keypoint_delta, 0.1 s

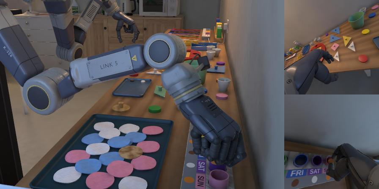R 139 324 488, 0 100 0, 77 1 -64, 7, tips 17 30 106, 18 61 107, 7 43 69, -10 41 61, -21 40 55. L -72 242 1411, 0 100 0, -99 0 -14, 45, tips 16 -17 124, 24 -77 126, 6 -77 125, -10 -41 66, -21 -39 59. Base. Camera 384, 0 35 94, 100 1 0

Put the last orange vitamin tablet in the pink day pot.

R503508488508501497497500499t500501500i500498499m500500501r500499501l500500500 L500500500505500501496500500t500500500r500500499l500500499 B500500500
